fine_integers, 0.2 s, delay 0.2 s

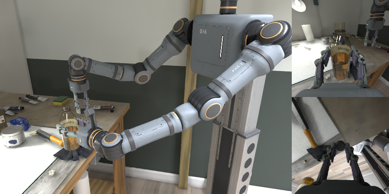R 549 -399 1039, -1 0 -100, -98 -20 1, 28. L 670 -141 1102, 34 -94 0, -94 -34 0, 57. Camera 812 612 1484, -49 -79 -36, -85 53 0
54902,-39859,103943,24293,-19853,-105,2830,67007,-14067,110193,14649,-10268,14573,5690

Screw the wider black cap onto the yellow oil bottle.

62712,-31329,111396,27932,-14632,117,12,66932,-14054,110273,14623,-10265,14583,4501
